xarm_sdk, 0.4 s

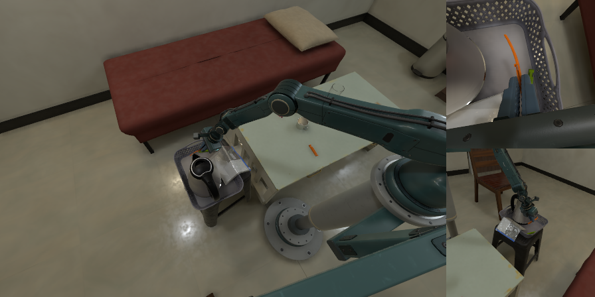R 517 373 151, 22 40 -89, 97 0 24, 5. Camera 79 472 947, 43 -21 -88, -43 -90 0
arm.set_servo_cartesian([516.8, 373.1, 151.4, 164.7, -22.6, 96.1])
arm.set_gripper_position(39)

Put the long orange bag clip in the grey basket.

arm.set_servo_cartesian([515.6, 372.6, 139.8, 164.8, -22.6, 96.3])
arm.set_gripper_position(2)
